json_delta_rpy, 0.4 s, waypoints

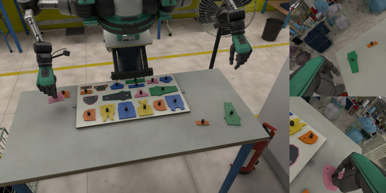R 395 -409 62, 0 -1 -100, 100 -1 0, 1, tips 15 36 124, 16 60 125, 7 44 67, -10 40 59, -21 39 54. L 468 448 174, 0 0 -100, -100 -8 0, 12, tips 15 -27 125, 15 -66 126, 7 -43 74, -10 -40 66, -21 -39 59. Base. Camera 1261 -135 783, -72 14 -68, 19 98 0

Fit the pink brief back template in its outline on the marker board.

{"right": {"position": {"x": 1.1, "y": 28.4, "z": 0.3}, "rotation": {"roll": 0.4, "pitch": 0.1, "yaw": 30.5}, "grip": 0.00, "thumb": {"thumb_x": 0.7, "thumb_y": 9.1, "thumb_z": -3.4}, "index": {"index_x": 1.8, "index_y": -9.0, "index_z": -3.1}, "middle": {"middle_x": 0.0, "middle_y": 0.0, "middle_z": -3.0}, "ring": {"ring_x": -0.1, "ring_y": 0.9, "ring_z": -1.5}, "little": {"little_x": 0.0, "little_y": 1.0, "little_z": -2.0}}, "left": {"position": {"x": -0.2, "y": 0.1, "z": -0.5}, "rotation": {"roll": 0.2, "pitch": -0.1, "yaw": -0.5}, "thumb": {"thumb_x": 0.1, "thumb_y": 0.1, "thumb_z": 0.0}, "index": {"index_x": -0.1, "index_y": 0.3, "index_z": -0.1}, "middle": {"middle_x": -0.1, "middle_y": -0.3, "middle_z": -0.1}, "ring": {"ring_x": -0.1, "ring_y": 0.1, "ring_z": 0.0}, "little": {"little_x": 0.3, "little_y": 0.0, "little_z": 0.0}}, "base": {"forward": 0.2, "left": -0.1, "turn_left": 0.0}}
